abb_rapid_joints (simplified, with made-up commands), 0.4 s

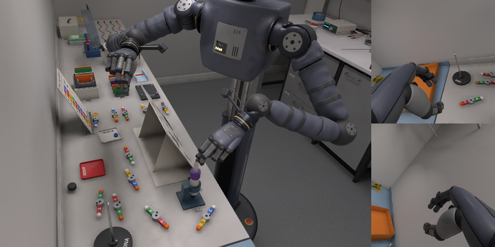R joints 48 47 -46 126 25 -44 41, 568 -82 492, 60 37 -71, 58 40 71, 31, tips 15 23 124, 24 70 126, 6 70 125, -10 40 66, -21 39 59. L joints 11 46 -29 134 17 -64 58, 474 159 302, 26 -30 -92, -96 0 -27, 43, tips 15 -18 124, 23 -76 125, 6 -76 125, -10 -40 66, -21 -39 60. Torso joints 902. Base. Camera 1081 496 902, -68 -47 -57, -60 80 6
T_ROB_R: MoveAbsJ [48.5,47.1,-45.7,125.5,25.4,-44.4,41.4], v10, fine, tool0;
T_ROB_R: g_MoveTo 31.4;
T_ROB_R: Set_thumb [15.2,23.4,124.4];
T_ROB_R: Set_index [23.8,69.6,125.7];
T_ROB_R: Set_middle [5.9,69.8,125.4];
T_ROB_R: Set_ring [-10.1,40.3,66.1];
T_ROB_R: Set_little [-21.0,39.5,59.5];
T_ROB_L: MoveAbsJ [10.5,46.0,-28.8,134.1,17.2,-64.4,57.6], v10, fine, tool0;
T_ROB_L: g_MoveTo 42.5;
T_ROB_L: Set_thumb [15.2,-18.1,124.3];
T_ROB_L: Set_index [23.5,-75.5,125.3];
T_ROB_L: Set_middle [6.0,-75.8,125.5];
T_ROB_L: Set_ring [-9.5,-39.9,65.9];
T_ROB_L: Set_little [-20.9,-38.8,59.9];
Set_torso [902.2];
Set_base [0.0,0.0,0.0];

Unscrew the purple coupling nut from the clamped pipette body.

T_ROB_R: MoveAbsJ [52.9,48.2,-53.9,124.4,33.3,-41.7,30.2], v150, fine, tool0;
T_ROB_R: g_MoveTo 31.5;
T_ROB_R: Set_thumb [15.2,23.2,124.4];
T_ROB_R: Set_ring [-10.2,40.6,66.1];
T_ROB_R: Set_little [-20.6,39.4,59.4];
T_ROB_L: MoveAbsJ [19.0,40.4,-41.3,134.5,18.3,-78.1,47.3], v200, fine, tool0;
T_ROB_L: g_MoveTo 43.2;
T_ROB_L: Set_thumb [15.3,-17.9,124.3];
T_ROB_L: Set_index [23.6,-76.2,125.6];
T_ROB_L: Set_middle [6.0,-76.0,125.5];
T_ROB_L: Set_little [-20.6,-38.8,60.0];
Set_base [-0.2,0.0,0.0];
